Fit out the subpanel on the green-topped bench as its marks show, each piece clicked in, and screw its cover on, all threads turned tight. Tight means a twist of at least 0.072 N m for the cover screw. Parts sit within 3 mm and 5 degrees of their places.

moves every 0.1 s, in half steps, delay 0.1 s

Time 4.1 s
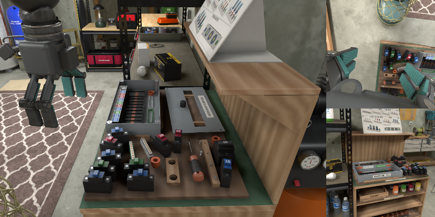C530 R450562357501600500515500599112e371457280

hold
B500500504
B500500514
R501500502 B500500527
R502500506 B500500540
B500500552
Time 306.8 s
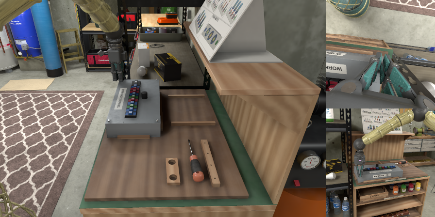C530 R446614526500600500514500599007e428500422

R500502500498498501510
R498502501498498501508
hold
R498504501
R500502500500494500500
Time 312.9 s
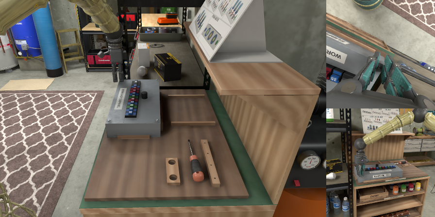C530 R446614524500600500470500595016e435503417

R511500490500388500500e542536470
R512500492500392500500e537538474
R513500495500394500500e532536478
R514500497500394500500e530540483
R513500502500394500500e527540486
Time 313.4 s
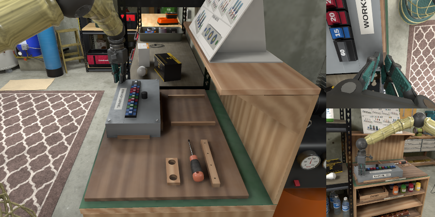C530 R449614522501600500405501533016e446513410

R514502504500396500500e523540492
R513500506500396500500e518536496
R510502509500396500500e515536499
R510502511500398500500e513538502
R508504512500398500500e510536505
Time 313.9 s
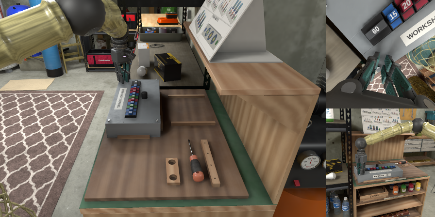C530 R453614523500600500427501432016e451523407

R505504513500398500500e508532504
R502504512500408500500e505528507
R500504513500424500484e503524508
R499504509500450500500e502516506
hold
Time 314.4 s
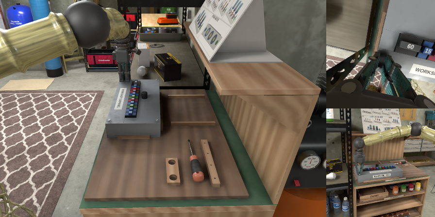C530 R454614526500600500504500400016e453531408

R498502501500496500500
hold
R499502498500516500500
R500502494500542500500
R499502490500568500500e498482494
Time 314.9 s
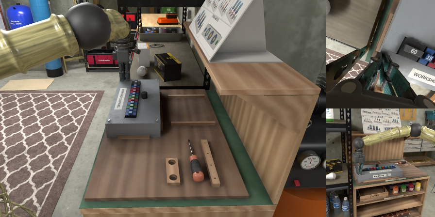C530 R454614526500600500510500400007e453531409

R495502487500590500500e496476495
R493502487499600498500e494472494
R492504488497602499500e489470500
R488504489498602501500e487466500
R487504492498602501500e484466503
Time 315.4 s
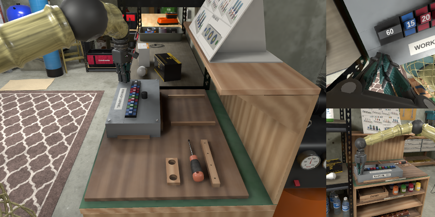C530 R453614523501600501434501424007e452524407

R485504495498602501500e482466509
R484504497498604501500e479466512
R483504500498604501500e476464515
R484504502500608500500e473464518
R485504505500608500500e468464522
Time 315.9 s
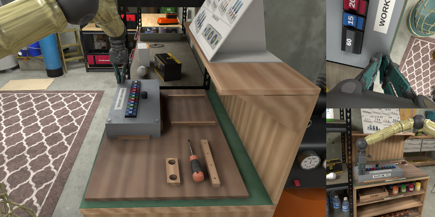C530 R449614521501600500401501511007e447515409

R486504509498608501500e463466528
R487504511500612500500e460466531
R490504514500614500500e458468532
R493504515500612500500e457472534
R496504514500596500500e460476531
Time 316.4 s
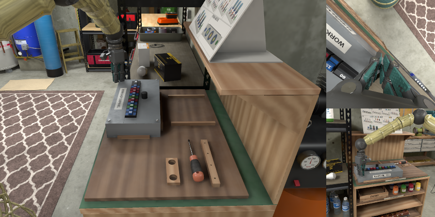C530 R446614524501600500458500591007e437505416

R500504511500574500500e469484526
R500504506500544500500e482492515
hold
hold
R500504500498500501510
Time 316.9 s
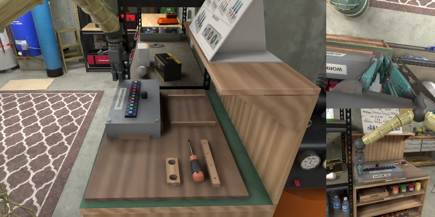C530 R446614526500600500514500599007e430501421

R500504500498500501508
hold
hold
R500504500500496500500
R499502498500478500500
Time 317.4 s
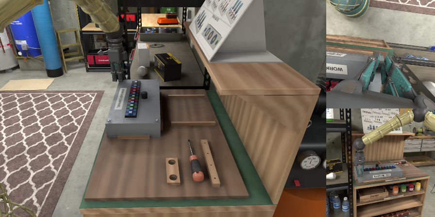C530 R446614526500600500514500599015e430501422

R500500494500452500500
R500498489501422502500e537520472
R504498486501400502500e549532466
R508500487501390502500e547536466
R509500488500386500500e542536470
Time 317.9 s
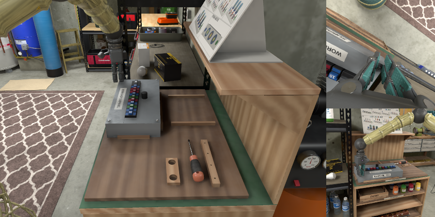C530 R446614524501600500462500593015e436504416

R509500490500388500500e539538473
R513500493500392500500e536538477
R515500495500392500500e531538480
R515500499500392500500e528540484
R511500502500394500500e524540489
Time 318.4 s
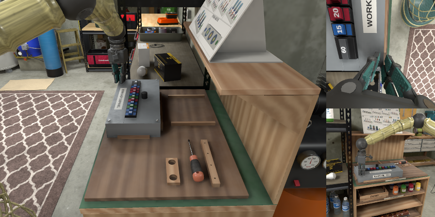C530 R449614522501600500403500525015e447514409

R513500506500396500500e519536493
R513502508500396500500e516534497
R512502509500396500500e515536499
R508502512500398500500e511536502
R507504513500398500500e508536506
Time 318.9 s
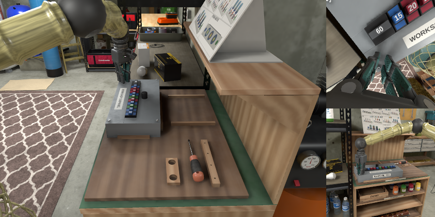C530 R453614523500600500432500426015e452524407

R503504514500402500500e506532506
R500504513500414500500e505528507
R500504511500434500484e502520506
R498504507500462500500e501514504
hold
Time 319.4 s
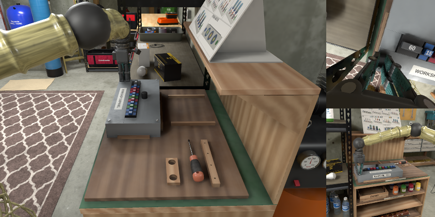C530 R454614526500600500508500400014e453532409

hold
R498502501500506500500
R499504498500526500500
R500504494500552500500
R497504491500578500500e497478492
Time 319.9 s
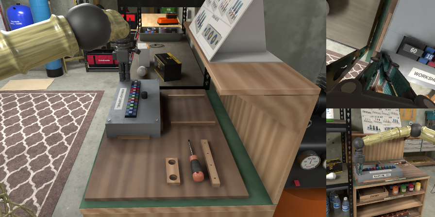C530 R454615526500600500506500400007e453532409

R495504487500596500500e496474495
R492504488500604500500e494470494
R490504489500606500500e491470499
R488504489498606501500e487466500
R485504493498604501500e483464506
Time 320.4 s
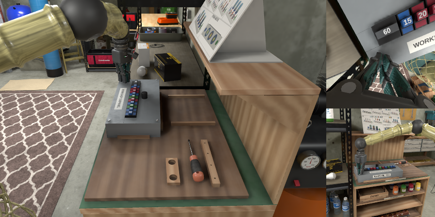C530 R453615523501600501437501422007e452524407

R483504495500604500500e482464509
R484504497500604500500e479466512
R484504502500606500500e476466515
R484504503500608500500e471464521
R484504508500610500500e466462525
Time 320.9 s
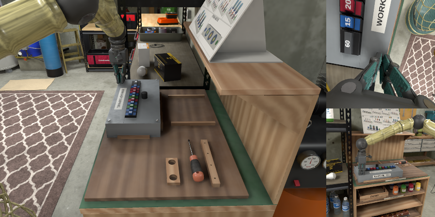C530 R449614521501600500401501516007e447515409

R486504509500612500500e463464528
R488504513500614500500e460468531
R490504514500614500500e459470534
R495504515500608500500e458472532
R496504514500590500500e463478528
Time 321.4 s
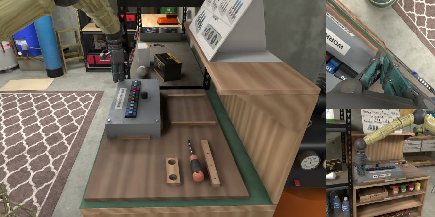C530 R446614524501600500464500593007e437505417

R499504509500568500500e472484523
R499504504500536500500e485492512
R499504503500512500500
hold
hold
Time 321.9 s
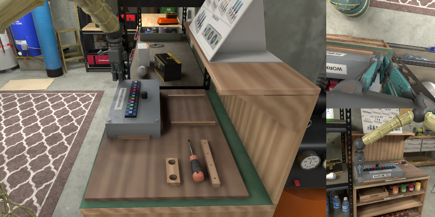C530 R446614526500600500513500599007e431501421

R500504500500500500510
R500504500500500500508
hold
hold
R500504500500494500500
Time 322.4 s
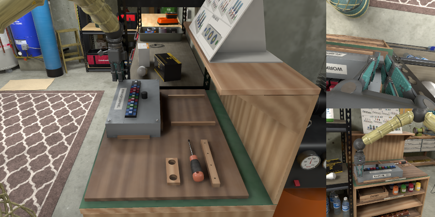C530 R446614526501600500514500599015e430501421

R499502496500472500500
R499500492500444500500
R504500486501416502500e541524471
R505500485499396503500e549534464
R510500486498388501500e546536467
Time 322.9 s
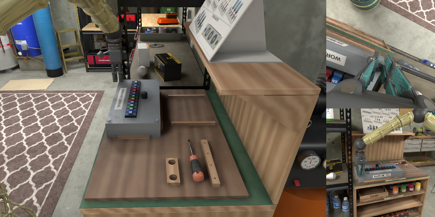C530 R446614525501600500476500597015e435504418

R509500488500388500500e542536470
R509500490500390500500e539536471
R513500493500390500500e534540477
R514500497501392502500e529538481
R515500501498394501500e524538485
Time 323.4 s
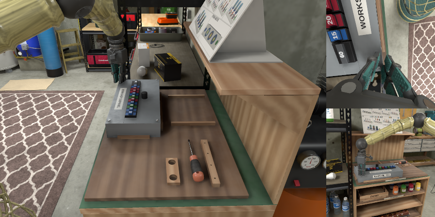C530 R449614522501600500404501528015e446514410

R516500503500394500500e522538490
R513500506500396500500e519538493
R511500507500396500500e516536497
R510504509500398500500e513536500
R508504512500398500500e510534503
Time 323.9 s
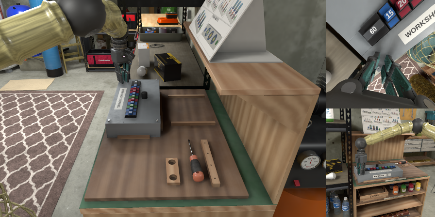C530 R452614522500600500423500436015e452524407

R505504513500398500500e508532504
R503504514500404500500e505528507
R500504513500420500500e503524508
R499504509500442500485e502518506
R498504505500470500500
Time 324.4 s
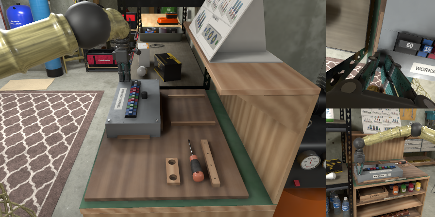C530 R454614526501600500500500400015e453531408

hold
hold
R500504500500512500500
R499504496500536500500
R499504492500560500500e499486496
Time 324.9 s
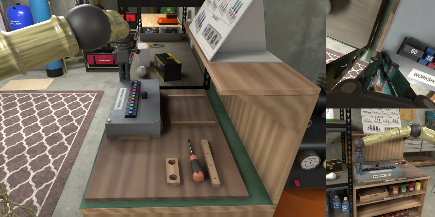C530 R454615526500600500511500401007e453532409

R496504489500584500500e498480494
R495504487500598500500e496474495
R492504488500604500500e492468496
R490504489498604501500e489468500
R487504492498604501500e486468503
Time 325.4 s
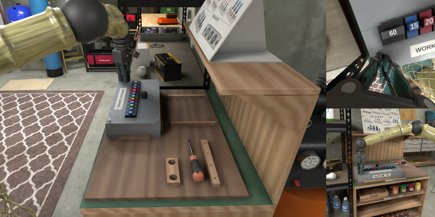C530 R453615523501600501440501420007e453526407

R485504493498602501500e485468505
R483504495500604500500e482466509
R484504497500604500500e479464512
R484504502500604500500e474464518
R484504503500606500500e471464521
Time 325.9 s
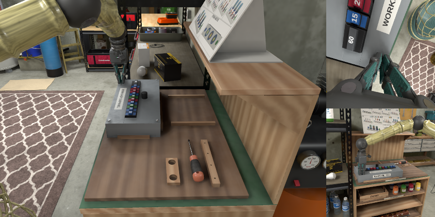C530 R450615521501600500400501504007e448516408

R486504507500610500500e466464525
R486504509500612500500e463466528
R488504513500614500500e460468531
R490504514500614500500e457468534
R495504515500604500500e460474531
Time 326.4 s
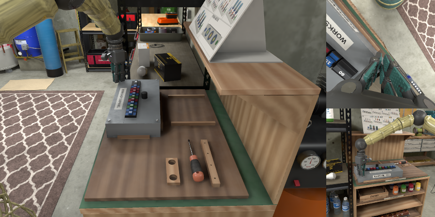C530 R446614524501600500450501587007e439507415

R498504511500586500500e467480527
R499504509500558500500
R499504504500528500500
hold
hold
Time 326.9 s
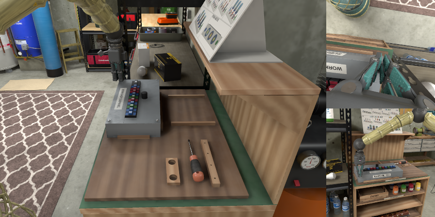C530 R446614526500600500513500599007e431502421

R498504501500500500511
hold
hold
hold
hold
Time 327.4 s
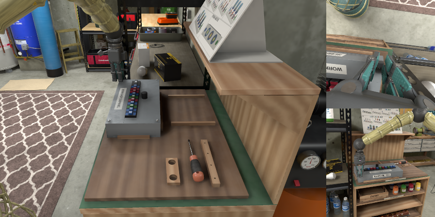C530 R446614526501600500514500599018e431502421

hold
R499492498498498501500
R501480497498492501500
R511466494500470500500
R519462489502446499500e527500467
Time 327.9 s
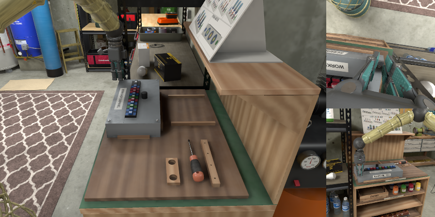C530 R446612526501600499509500600018e431501420

R526470484503424497500e537508459
R530480483502410495500e542516457
R535488490499406496500e542530468
R540492499496406501503e540544481
R547498507495406504500e535556492
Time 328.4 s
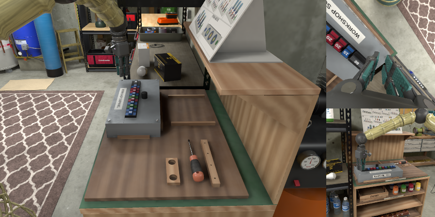C530 R454605523503600501438501578018e440504411

R552498509496406506500e530560502
R548500510495406504500e524558506
R545500512497406503500e517552511
R539502509498404501500e512542509
R537502508500404500500e511538507
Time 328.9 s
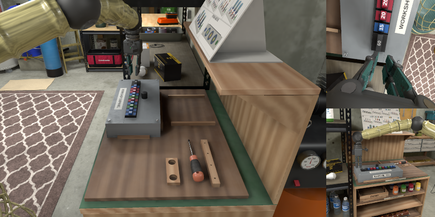C530 R467605525499600498400499502021e448519411

R536498504501404502500e513536500
R535500502503404501500e512530498
R536502500503404501500e511528496
R538502499503404501500e511530496
R540502499503404501500e511530496
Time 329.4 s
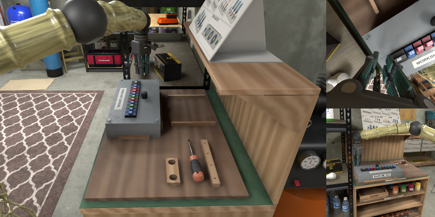C530 R477605526500600498437498423021e451528411

R538506499503406501500e509532497
R538508499504406499500e510530499
R536512500504406499500e508530499
R530516500502420499500
R522522501500440500500
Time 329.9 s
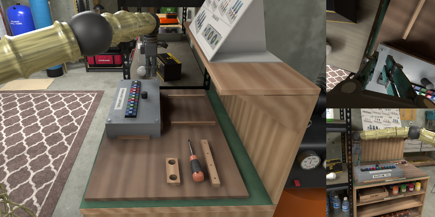C530 R487607525500600500511500401021e453537411

R513520502500464500500
R506516500500484500500
R502510499
hold
hold
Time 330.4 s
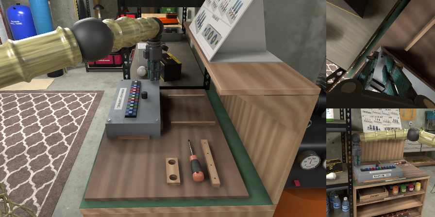C530 R490612525500600500540500409021e453541412

R498500501
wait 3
R497502499500498500500
R497506499
R497512499
R497512499
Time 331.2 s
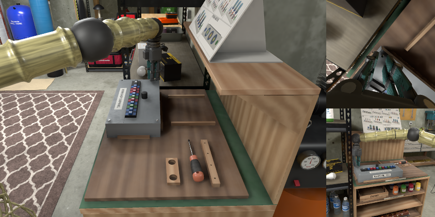C530 R490612525500600500541500409021e454541412

R498510501
R500506500502500499478
hold
R501502502500500500500
hold
